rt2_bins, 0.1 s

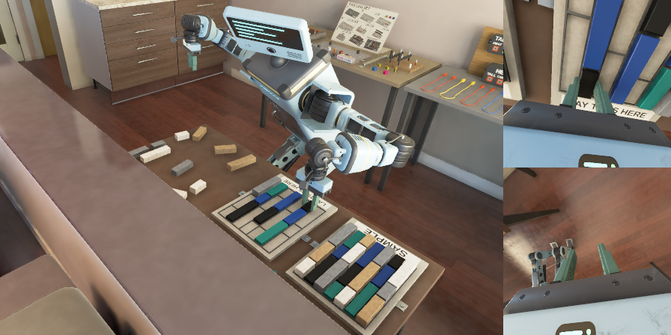R 364 -437 166, 0 1 -100, 0 -100 -1, 41. L 334 545 31, 0 0 -100, 28 -96 0, 27. Base. Camera 996 1269 842, -42 -70 -58, -88 47 6

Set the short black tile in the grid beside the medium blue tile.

0 128 128 128 128 128 128 161 128 128 128 128 128 128 162 128 128 128
